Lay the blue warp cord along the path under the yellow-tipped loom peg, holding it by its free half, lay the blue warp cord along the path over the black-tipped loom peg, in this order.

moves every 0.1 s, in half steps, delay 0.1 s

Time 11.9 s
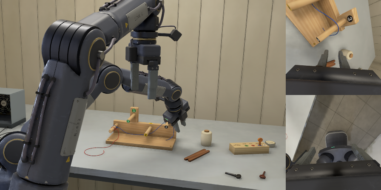C513 R500549465500600500539500408110e469514397 L540611590526581553566445552030e468545510

L465418437498500500540
L459426438500500500540
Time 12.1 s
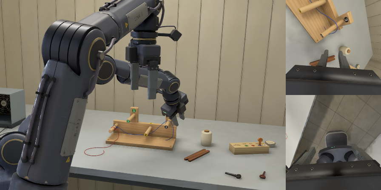C513 R500548465500600500539500408110e469514397 L537602583526581553565445552030e464537506

L459434442500500500540
L464450453500500502540
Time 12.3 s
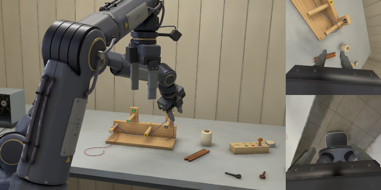C513 R500549465500600500539500408110e469514397 L534596579527581553565445552040e458530501

L473466468500498502540
L485486485500498502540
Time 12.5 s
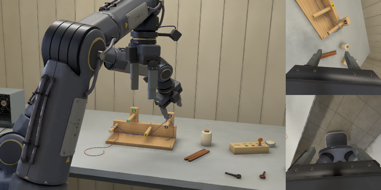C513 R500548465500600500539500408110e469514397 L529590573526581553566445551070e453525497

L494496496500500500540
hold
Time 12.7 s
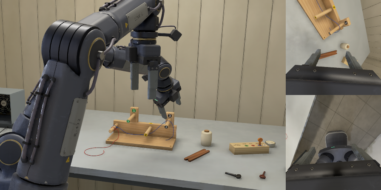C513 R500548465500600500539500408110e469514397 L529588571526581553565445552075e451524496

L498498498
hold
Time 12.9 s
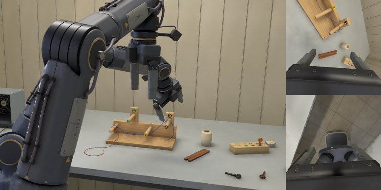C513 R500548465500600500539500408110e469514397 L528589572526581553565445552110e451524496

hold
hold
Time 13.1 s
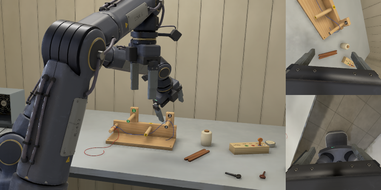C513 R500548465500600500539500408110e469514397 L528589571526581553566445552110e451524496

hold
hold
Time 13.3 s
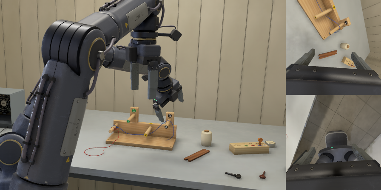C513 R500548465500600500539500408110e469514397 L528589571526581553566445552110e451524496

hold
hold
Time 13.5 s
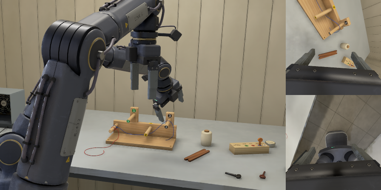C513 R500548465500600500539500408110e469514397 L528589571526581553566445552110e451524496

hold
hold
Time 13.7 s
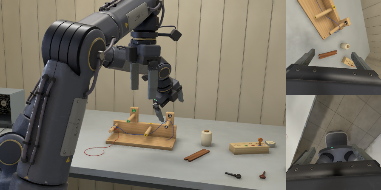C513 R500548465500600500539500408110e469514397 L528589571526581553566445552110e451524496

done
